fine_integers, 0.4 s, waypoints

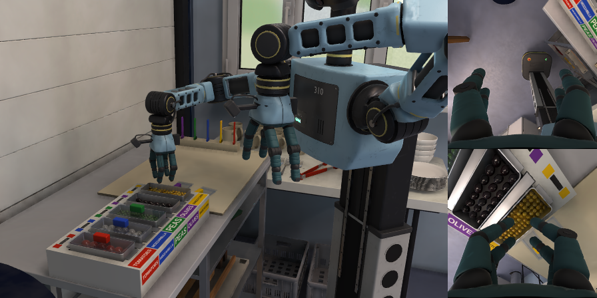R 435 -290 133, 0 0 -100, 7 -100 0, 24, tips 18 -20 131, 19 20 131, -19 20 131, -19 -20 131. L 347 221 338, 0 0 -100, 0 -100 0, 112, tips 19 66 131, 19 -66 131, -19 -66 131, -19 66 131. Base. Camera 703 898 619, -34 -88 -32, -93 36 1
43522,-28994,13262,-31372,-1173,-39,2389,1846,-2003,13129,1857,2007,13137,-1857,2017,13121,-1857,-1999,13096,34693,22069,33812,31402,2,-40,11170,1857,6611,13104,1857,-6612,13102,-1857,-6611,13102,-1857,6614,13101,0,0,0

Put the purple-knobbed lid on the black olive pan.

37651,-38694,11301,-30040,-9111,-48,2320,1847,-1927,13054,1857,1949,13068,-1857,1980,13061,-1857,-1966,13102,34685,22045,33820,31418,1,-31,11170,1857,6611,13104,1857,-6612,13102,-1857,-6611,13102,-1857,6614,13101,-5,0,-3
